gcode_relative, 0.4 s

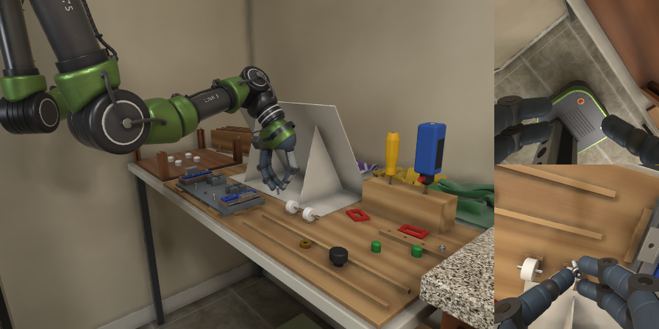R 526 -192 99, 0 0 -100, -34 94 0, 2, tips 0 -11 146, 12 10 147, -12 7 146. L 326 423 159, 0 0 -100, 75 -66 0, 40, tips 0 29 129, 12 -28 131, -12 -28 131. Base. Camera 44 -775 366, 54 80 -28, 82 -57 -5

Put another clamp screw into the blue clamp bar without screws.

T1 G91 G1 X-5.9 Y81.5 Z-1.4 A-0.3 B0.0 C-3.0 S0.4
T2 G91 G1 X-0.1 Y0.3 Z-0.1 A0.0 B0.0 C0.0 S39.5
